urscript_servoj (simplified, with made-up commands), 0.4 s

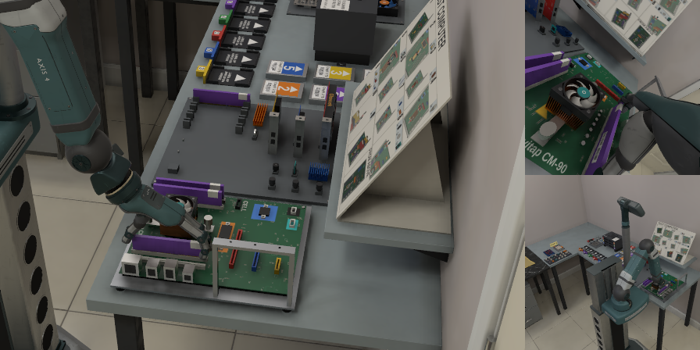R joints -90 38 128 -24 2, 44 477 44, -2 1 -100, 3 100 1, 96, tips 15 -27 115, 22 125 112, 4 117 118. Torso joints 623. Base. Camera 1107 808 1040, -79 -12 -60, -17 99 2
servoj([-1.5708, 0.6588, 2.2354, -0.4117, 0.0405])
rq_move(0)
set_thumb([0.015, -0.027, 0.115])
set_index([0.022, 0.125, 0.112])
set_middle([0.004, 0.117, 0.118])
set_torso([0.623])
set_base([0.000, 0.000, 0.0000])

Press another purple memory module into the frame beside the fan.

servoj([-1.5686, 0.6777, 2.2304, -0.4324, 0.0389])
set_thumb([0.015, -0.021, 0.118])
set_index([0.021, 0.116, 0.117])
set_base([0.000, 0.000, -0.0005])
